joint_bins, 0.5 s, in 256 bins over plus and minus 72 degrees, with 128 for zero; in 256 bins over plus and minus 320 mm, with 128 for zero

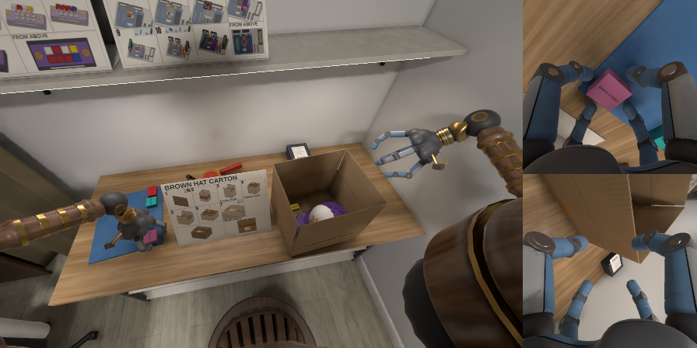R joints 95 68 -81 88 111 -89 -33, 552 -584 318, 23 67 -71, 83 24 50, 99, tips 0 -60 179, 59 0 179, 0 59 179, -60 0 179. L joints 69 80 -126 105 68 -59 -37, 540 410 33, 0 0 -100, -11 99 0, 78, tips 0 49 179, 49 0 179, 0 -49 179, -48 0 179. Torso joints 449. Base. Camera 110 -15 907, 61 -11 -78, -18 -98 0

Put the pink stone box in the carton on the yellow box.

128 128 128 128 128 128 128 130 128 128 128 128 128 128 128 128 128 128 128 128 128 128 128 128 128 128 128 80 128 124 128 124 128 128 128 132 128 131 128 128 128 128 128 128
